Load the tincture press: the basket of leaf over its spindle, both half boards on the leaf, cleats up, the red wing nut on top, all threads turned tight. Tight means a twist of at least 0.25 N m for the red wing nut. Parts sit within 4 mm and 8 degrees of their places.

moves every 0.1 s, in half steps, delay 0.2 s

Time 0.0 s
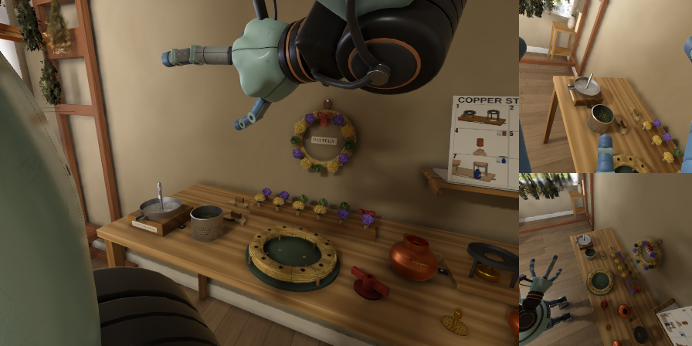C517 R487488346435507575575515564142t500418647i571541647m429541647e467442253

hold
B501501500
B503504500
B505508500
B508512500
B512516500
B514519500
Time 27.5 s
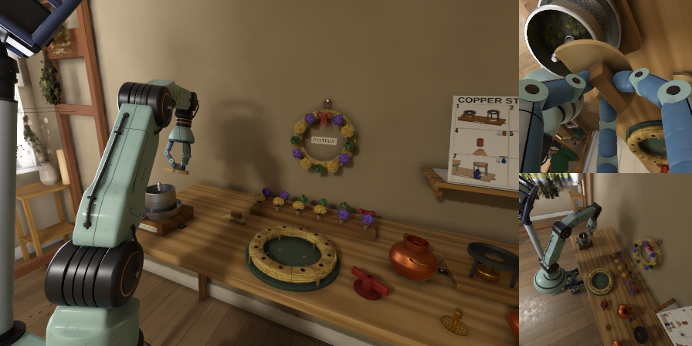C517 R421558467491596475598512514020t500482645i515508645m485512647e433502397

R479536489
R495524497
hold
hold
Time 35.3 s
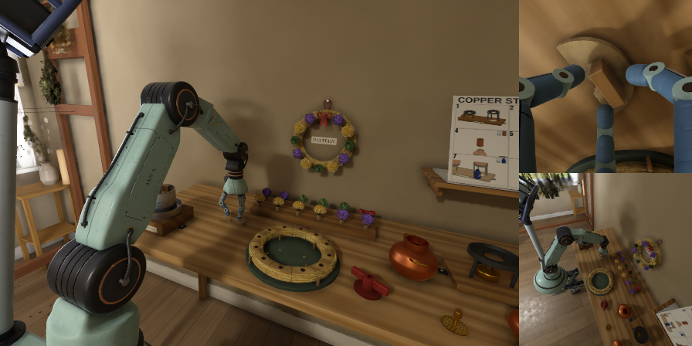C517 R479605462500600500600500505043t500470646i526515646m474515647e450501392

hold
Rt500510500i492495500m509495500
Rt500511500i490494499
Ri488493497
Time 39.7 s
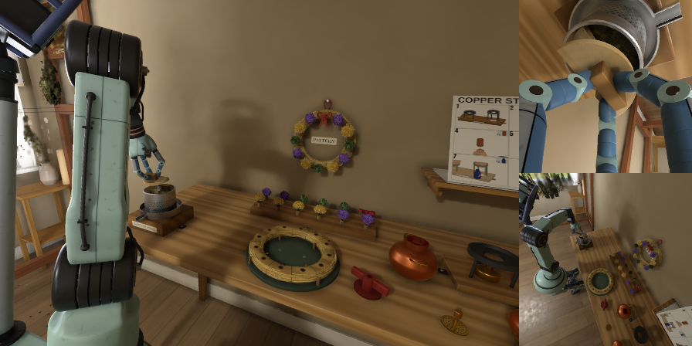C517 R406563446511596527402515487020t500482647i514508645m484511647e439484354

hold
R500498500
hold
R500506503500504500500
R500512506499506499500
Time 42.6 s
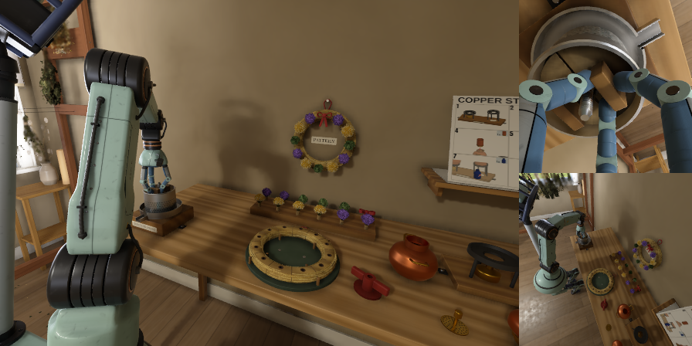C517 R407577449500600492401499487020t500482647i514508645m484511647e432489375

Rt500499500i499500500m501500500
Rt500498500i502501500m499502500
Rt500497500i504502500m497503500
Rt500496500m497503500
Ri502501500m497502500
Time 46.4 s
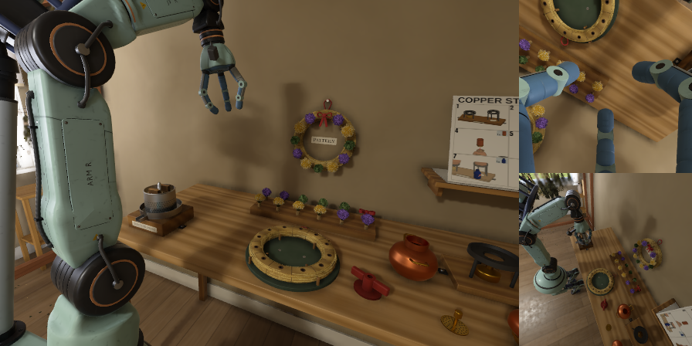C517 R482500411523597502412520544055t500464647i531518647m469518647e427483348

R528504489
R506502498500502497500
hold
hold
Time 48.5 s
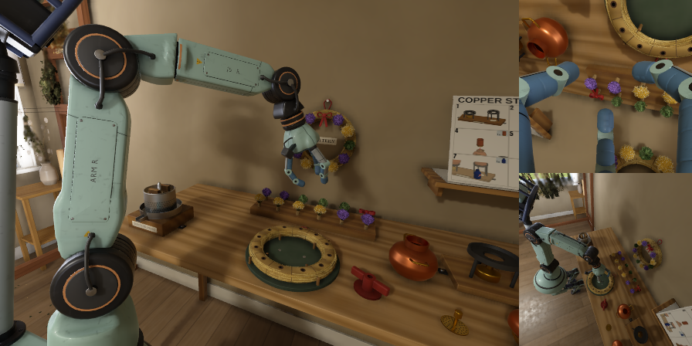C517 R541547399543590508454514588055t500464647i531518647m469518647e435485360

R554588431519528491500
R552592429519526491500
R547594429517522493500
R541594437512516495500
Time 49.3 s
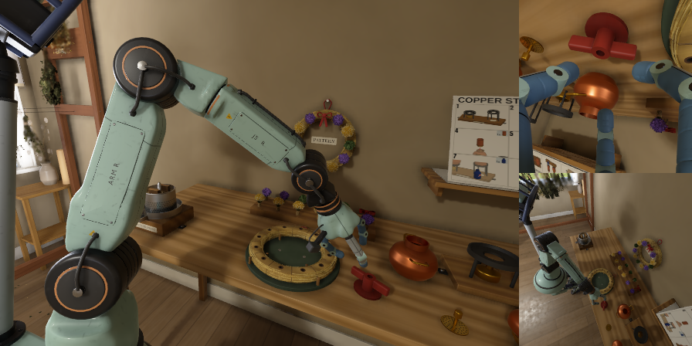C517 R563586373554583512487494599055t500464647i531518647m469518647e455489362

hold
hold
hold
R511494506500500506500
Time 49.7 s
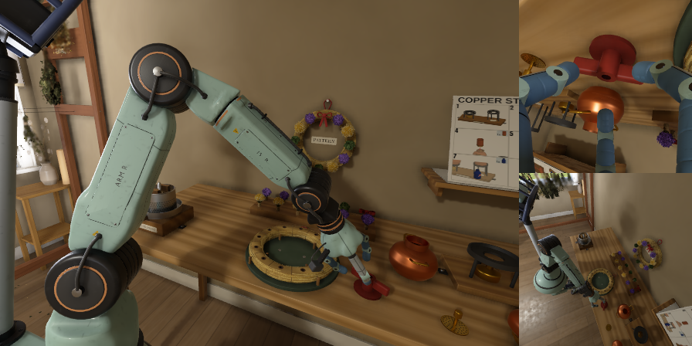C517 R565593370555583512488494599055t500464647i531518647m469518647e460491362

R523488511498500513500
R532488512496502525500
R535492512493502538500
R538504512490502546500
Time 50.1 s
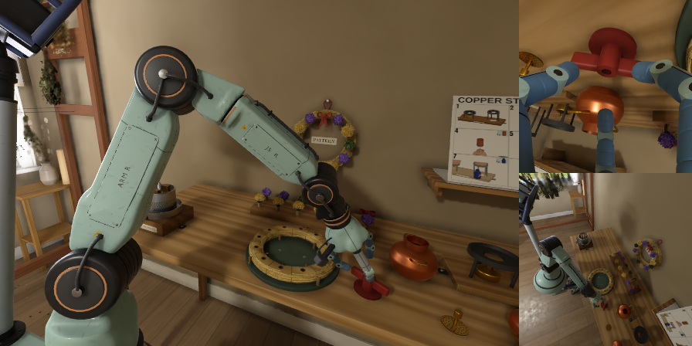C517 R568591372549586511488494599055t500464647i531518647m469518647e462491362

R536516511488502550500
R528528507490502549500
R517534504492502542500
R508540503496500525500
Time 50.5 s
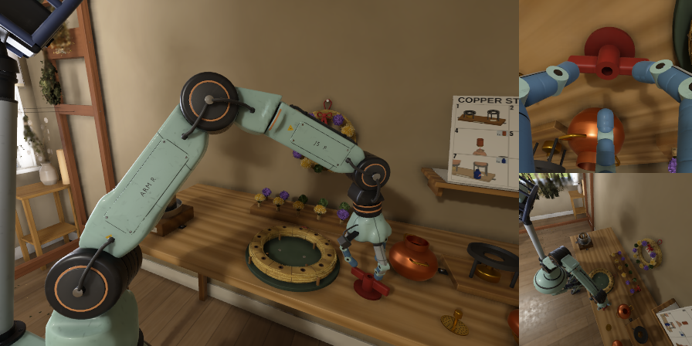C517 R574593374517598503491498600055t500464647i531518647m469518647e479501364

R503540503499500511500
R499536501
R500532500500500500500
R500518500
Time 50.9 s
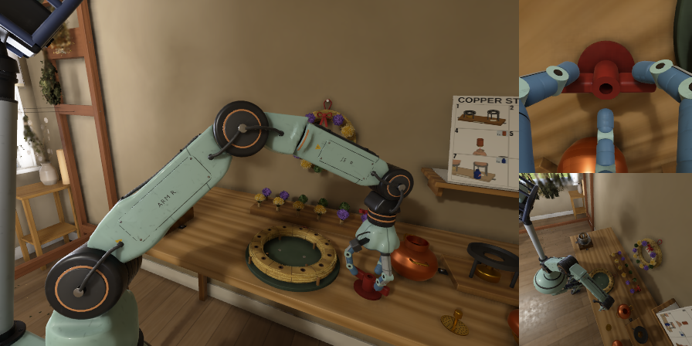C517 R575601375500600500492500600055t500464647i531518647m469518647e493512364

hold
hold
R500500500
Rt500505500i495497500m505497500
hold
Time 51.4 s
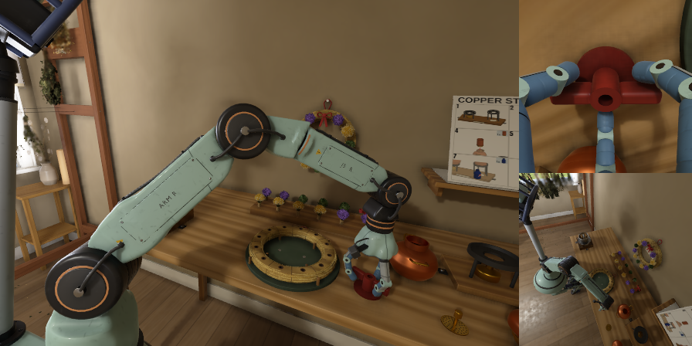C517 R575605375500600500492500600055t500464647i531518647m469518647e494513365

Rt500505500m505497500
Rt500505500i495497500m505497500
Rt500505500i495497500m505497500
Rt500505500i495497500m505497500
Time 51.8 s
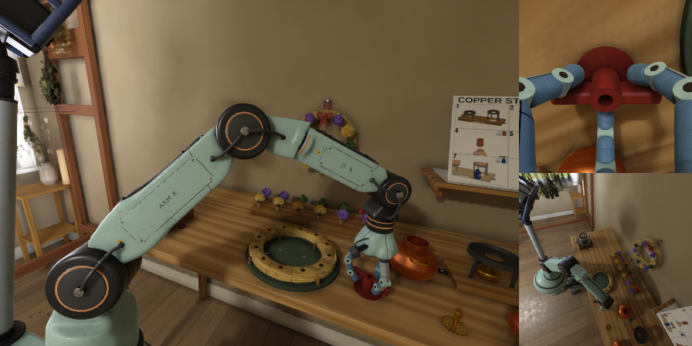C517 R575605375500600500492500600044t500470647i526515647m474515647e494513365

Rt500505500i495497500m505497500
Rt500505500i495497500m505497500
Rt500505500i495497500m505497500
Rt500500499i494497500m501500500
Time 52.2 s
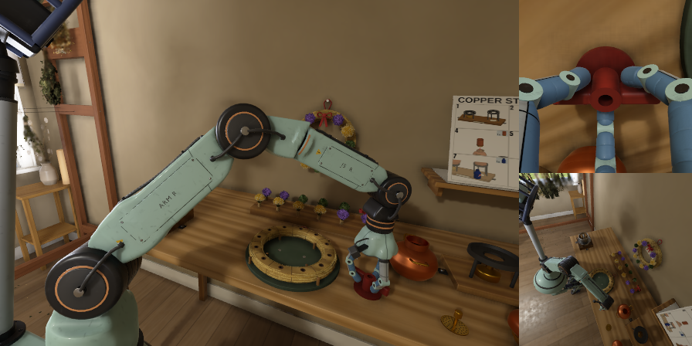C517 R575605375500600500492500600031t500476647i521512647m480512647e494513365

Rt500499499i494497499
Ri493497499
Ri493497499
Ri493497499
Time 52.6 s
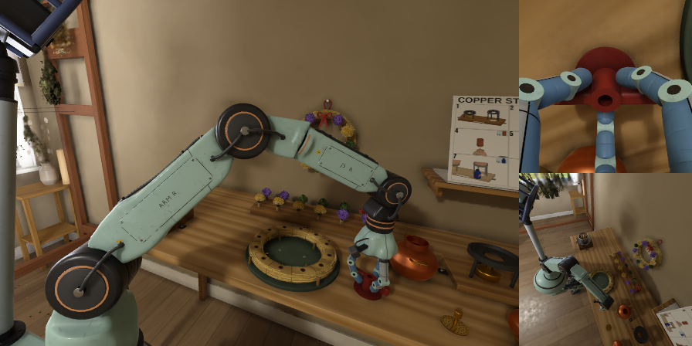C517 R575605375500600500492500600028t500477646i518509648m480512648e494513365

Rt500505498i491496495m509495496
Rt500515494i480490487m522488488
Rt500523488i471485477m532482478
Rt500520489
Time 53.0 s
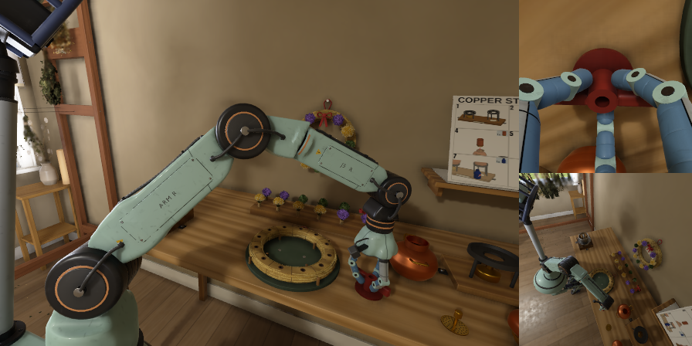C517 R575605375500600500492500600023t500479645i514506647m480511647e494513365

Rt500514493i478491486m524486485
Rm524485486
hold
hold
R500480500
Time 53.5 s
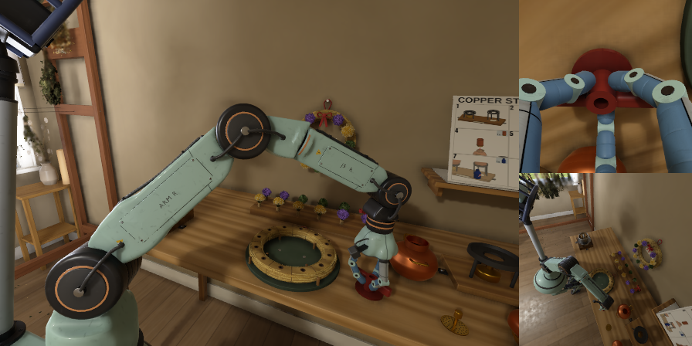C517 R575605375500600500492500600020t500481644i513504645m481511646e494513365

R497456503
R482428510
R463410522t500515493i477491486m526484484
R441408536500498500500t500518491i474489483m529482481
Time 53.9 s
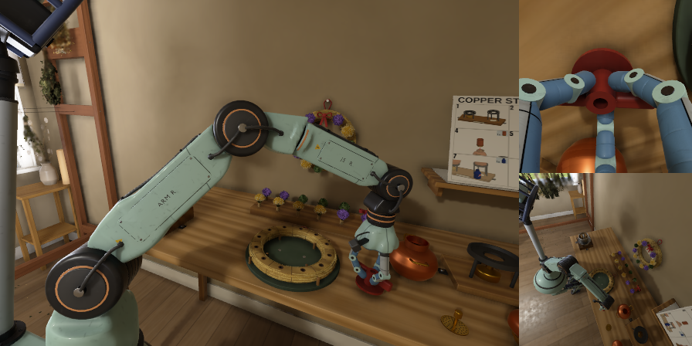C517 R575599375500600500492500600020t500481645i512504645m481511647e493512365

R424414546500496500500t500520489i472488480m532481478
R412422554499494501500t500521488i471487478m533481476
R404430558499492501500i471488479
R400438559501490501500m533480476
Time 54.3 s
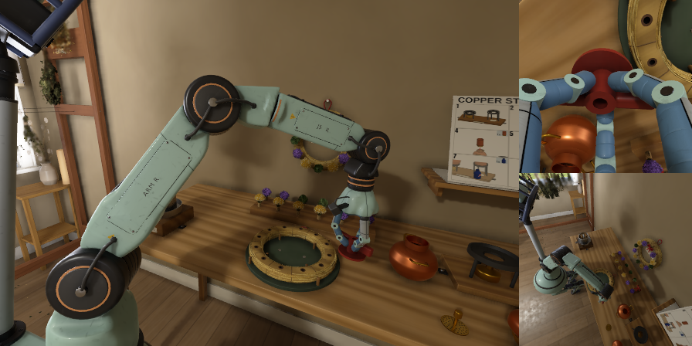C517 R561580383501600500490500600019t500481645i512504645m481511647e480501366

R399444558501490501500
R397450559500490503500
R394452562500490503500
R394456559501490501500
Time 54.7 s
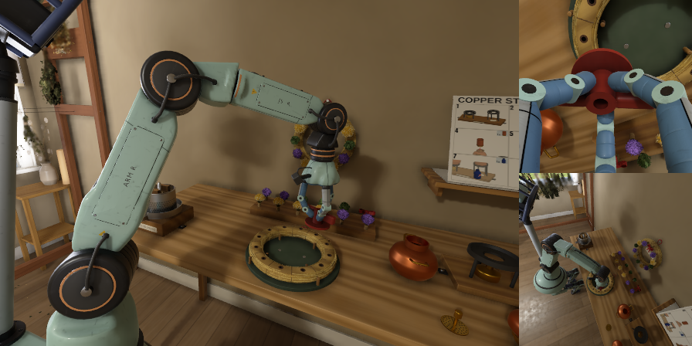C517 R539567395501600500483501599019t500481644i512504645m481511646e460492367

R392458559501488501500
R389460559501488501500
R390464557500488500500
R388468557500490500500
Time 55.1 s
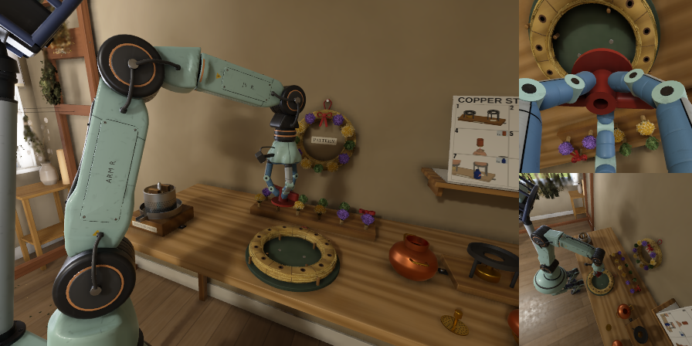C517 R516558407501600500475500597019t500481644i512504645m481511646e444487364

R388470557500490503500
R386472558500488503500
R385474557501488501500
R383476555503490503500
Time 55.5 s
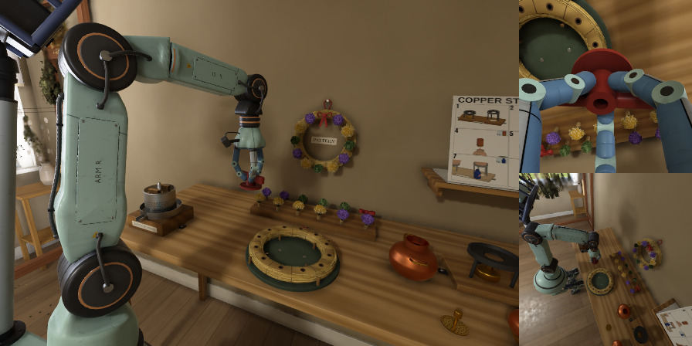C517 R492551419501600499468501595019t500481644i512504645m481511646e433484357

R385480554503490503500
R383482555500488503500
R381486555500488503500i471489480
R378492555501490501500
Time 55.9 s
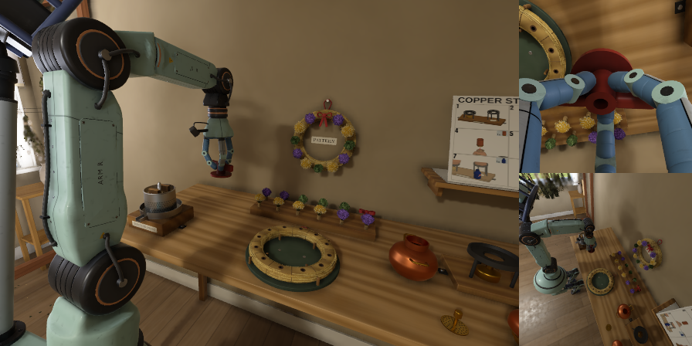C517 R467546430501600500460501592019t500481644i512504645m481511646e431483351

R379494554501490501500
R379500551500490503500
R378508552500492503500
R378518549501494501500m533479475
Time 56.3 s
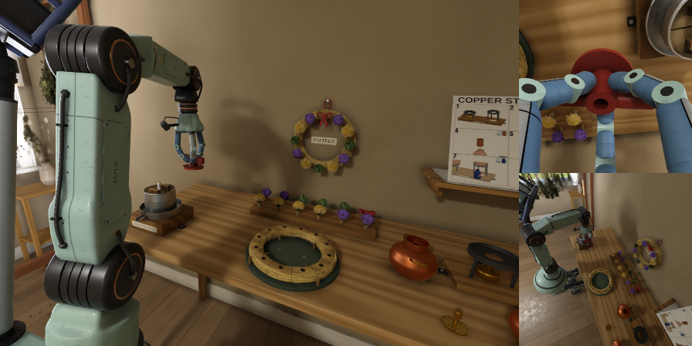C517 R442544441502600500453501588019t500481644i512505645m481511647e435484354

R383530545
R398548539503496503500
R422562532
R455558519
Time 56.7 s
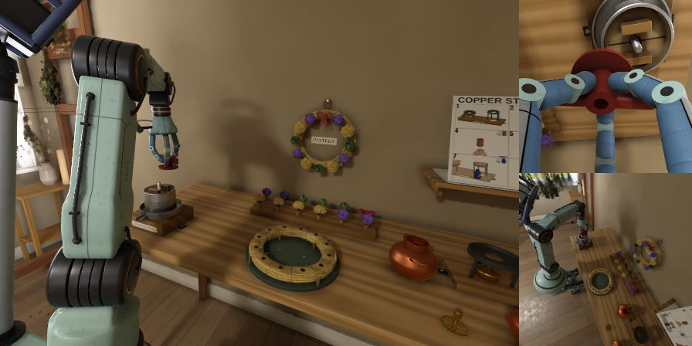C517 R417549450502600500450501587019t500481644i512505645m481511646e435486364

R483546507
R496524501
R499508501
hold
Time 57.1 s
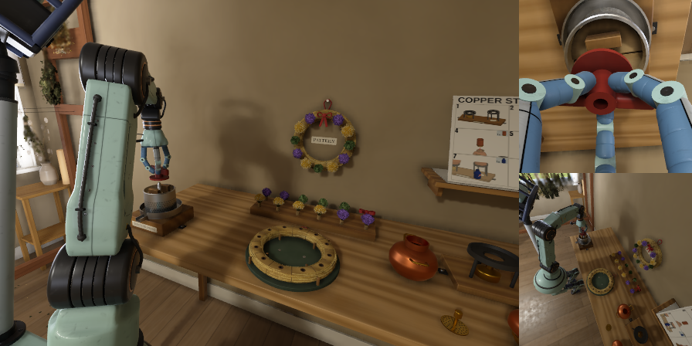C517 R408560453501600500449500586019t500481644i512505645m481511646e433488370

hold
R499500499
R497502500500500497500
R494506500502500496500i471490481
R493508501503500495500
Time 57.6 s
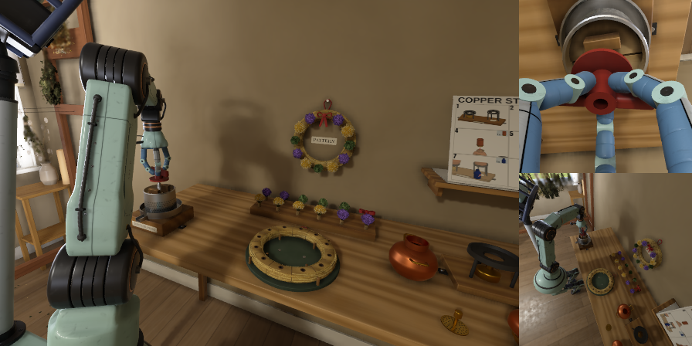C517 R408561453501600500449500586019t500481644i512505645m481511646e433488371

R494508500503500495500
R497510500
R500510500
R500510500
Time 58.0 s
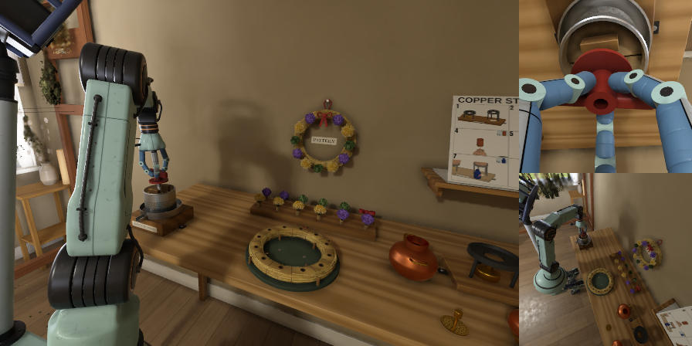C517 R407563453504600502449500586019t500481644i512505645m481511647e432488371

R500510500
R499510499
R499508499
R500498500
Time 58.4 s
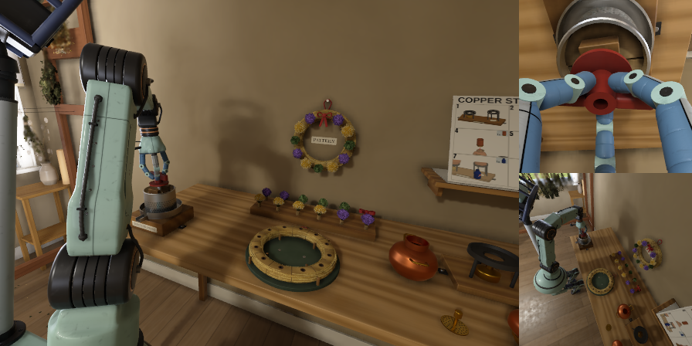C517 R407566453504600502449500586019t500481644i511505645m480510647e432488371

hold
hold
hold
hold
Ri472490481m534481474
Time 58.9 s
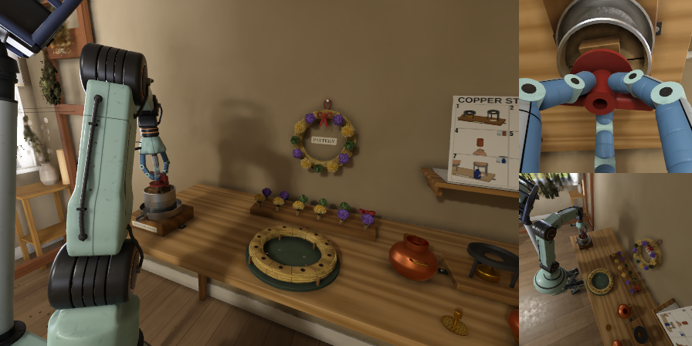C517 R407566453504600502449500586019t500481644i511505645m480510647e432488371

R497498500500506500500
R496498501500526500500
R497498503500550500500
R497500503500578500500
R497500505500598500500
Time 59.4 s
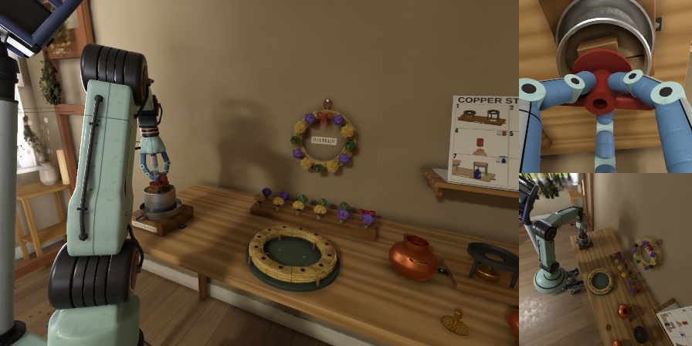C517 R407566453504600502461500592019t500481644i511505645m480510647e432488371

R497500505500608500500
R498500504500612500500
R501500504500612500500
R501498504500612500500
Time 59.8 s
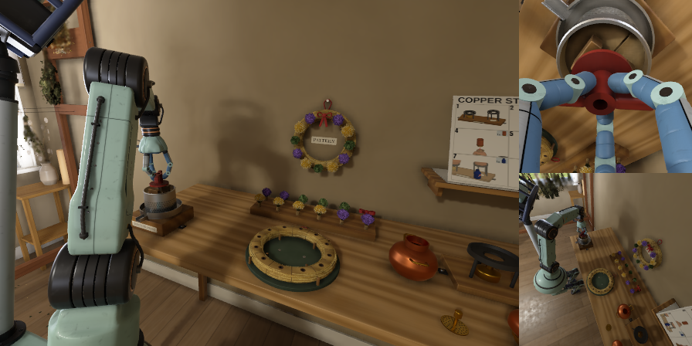C517 R407566454504600498531500595019t500482644i511505645m480511647e431489374

R500500503500610500500
R501500501500610500500
R501500501501610499500
R501500499500606500500t499519490i472489481
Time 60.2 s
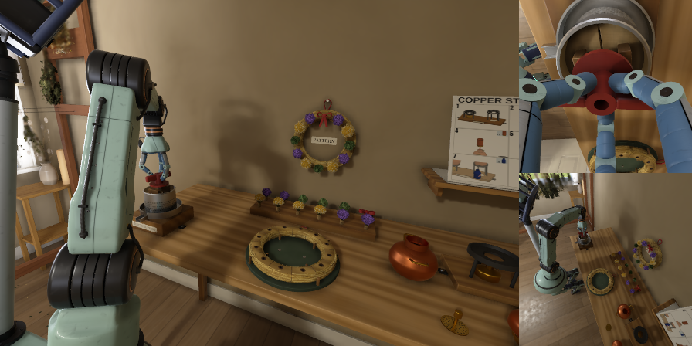C517 R408566455502600495591500542019t500482644i511506645m481512647e431490376

R500500500501586501500
R500500500500562500500
R497498500500534500500
hold
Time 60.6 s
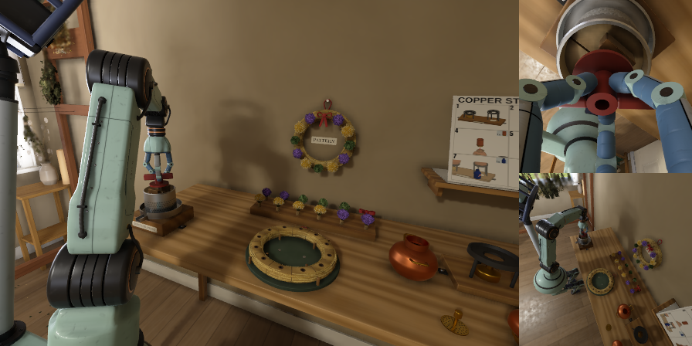C517 R409566455499600496597500476019t500483644i512506646m481513647e432490375

hold
R497500500t499515492i475490484m530479477
Rt500509496i486495493m517488491
Rt500499500i500500501m500500501
Rt500498500i502501500m498501500
R497502500t500496500i503502500m497502500
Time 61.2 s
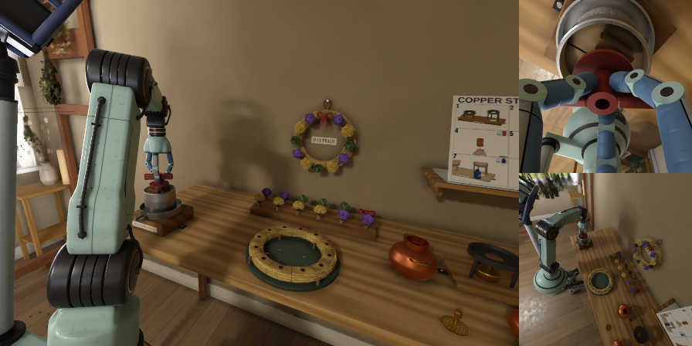C517 R409566455498600496594500466020t500482644i513506646m481513647e432489375

Rt500490501i513508499m491504499
Rt500479502i528517498m484507499
Rt500465502i532519499m473514499
Rt500463502i529518502m468517500
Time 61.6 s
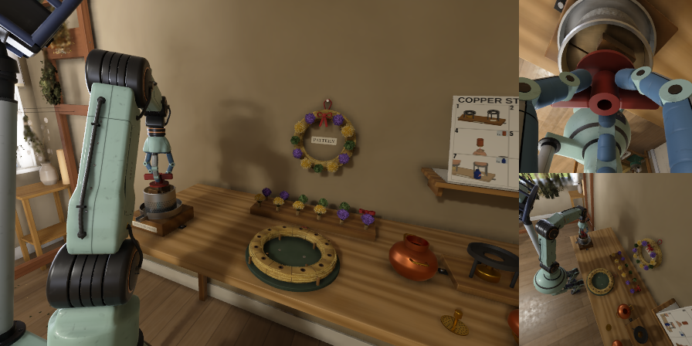C517 R409566455498600496594500466037t500474645i521511646m474516647e432489375

Rt500460500i533519501m465519500
R499498501503500500500t500476500i521513501m477513500
R498492504513500502500t500486499i512507499m488507499
R500484506522500504500t500495499i506504498m497502499
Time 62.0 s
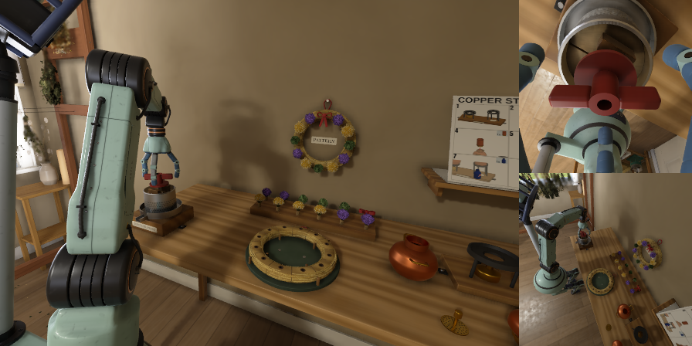C517 R409566455498600496594500466130t500426648i562535649m436537648e432489375

R498474507534500505500t500498499
R498470510542500505500t500499499
R498470510545500506500
R497470511545500506500
